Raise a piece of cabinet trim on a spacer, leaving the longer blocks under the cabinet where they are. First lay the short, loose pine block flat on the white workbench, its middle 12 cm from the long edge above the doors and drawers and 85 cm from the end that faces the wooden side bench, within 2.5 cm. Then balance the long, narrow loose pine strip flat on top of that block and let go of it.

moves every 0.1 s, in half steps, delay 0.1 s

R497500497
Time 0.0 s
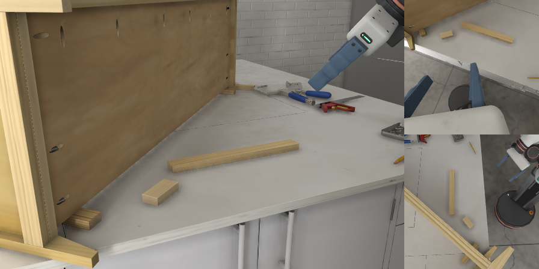C520 R555529423451573547552481583096e641505422

R496498499
R491496501501498502500
R485490508501496504500
R476484518502494507500
R467480526503492509500
R459478531505492512500
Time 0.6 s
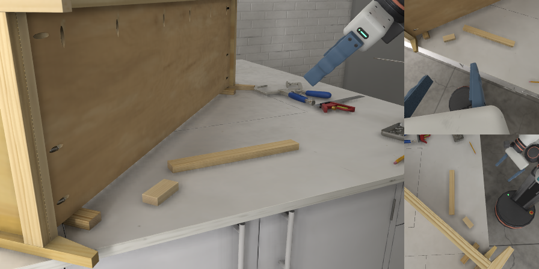C520 R553527425447571546550482585096e639508426

R453476538504492514500
R449474545502494515500
R442478553501494517500
R436486560501496517500
R430496564497498516500e428572545
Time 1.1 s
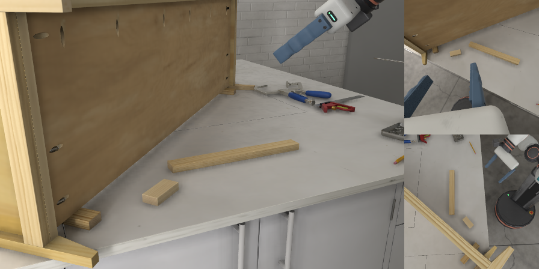C520 R540521438435562543546487588096e628518438

R428508566494502513500e417586539
R424526565493504510500e412582528
R421544562490504505500
R421560553490506499500
R423578541487506494500
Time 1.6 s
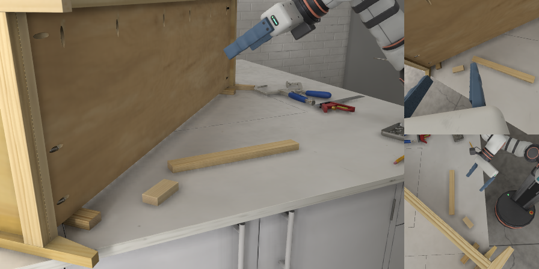C520 R520527457429558540548498588096e605540446

R423592527486504492500
R428602511485502487500
R433608494486502483500
R437608479487500481500
R445604467487496479500
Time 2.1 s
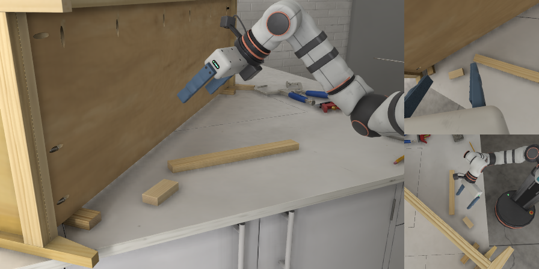C520 R500554463438571534552505586096e582560440

R454596459489494480500
R463582455491494483500
R474568456492494485500
R480554463495494488500
R486538471497496491500
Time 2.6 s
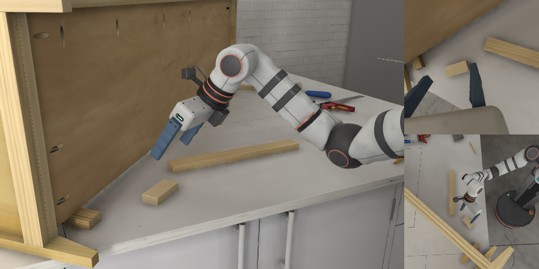C520 R487579453451584523549504587096e568570428

R493520481497498495500
R499506491
hold
hold
hold
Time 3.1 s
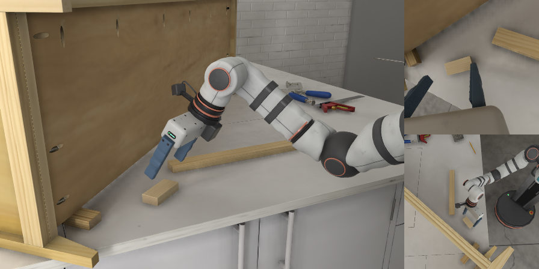C520 R485585449454586521547503588096e566572425

R501498496
R502496494
hold
hold
hold
R496514501
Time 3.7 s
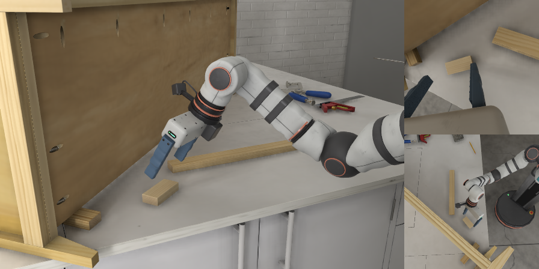C520 R485585449454586521547504588096e566572425

R491532503
R489542503501498498500
R489544501
R494540500500500500500
R498534499
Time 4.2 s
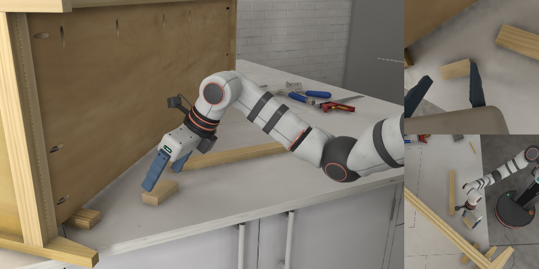C520 R483594450455587521546503589096e566574423

R498524499
R498516499
R501508498
hold
hold
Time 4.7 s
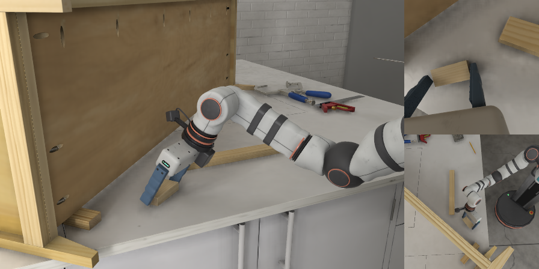C520 R482600451455587521546503588096e567576421

R501498496500500500460
R501498498500500500460
R501498498500500500460
R501498498500500500460
R501498496500500500490
R501498496500500500490
